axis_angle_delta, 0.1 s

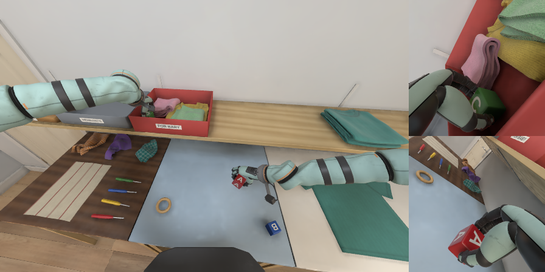R 397 -146 168, 11 15 -98, 60 78 19, 35, tips 13 12 105, 18 60 105, 3 60 105. L 589 241 366, 8 22 -97, -99 13 -5, 35, tips 12 -15 104, 18 -62 105, 3 -63 105. Base. Head 0 40. Camera 105 -1 698, 73 0 -68, 0 -100 0

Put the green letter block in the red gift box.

right position: 0.0 0.0 0.0; gripper: 2.0; thumb: 0.1 2.0 -0.3; index: 0.0 -1.3 -0.3; middle: 0.0 -0.7 -0.3
left position: 0.0 0.0 -0.1; gripper: 3.0; thumb: 0.0 0.1 0.0; index: 0.0 -0.1 0.0; middle: -0.1 0.0 0.0
base: 0.0 0.0 0.0
head: 0.1 -0.1
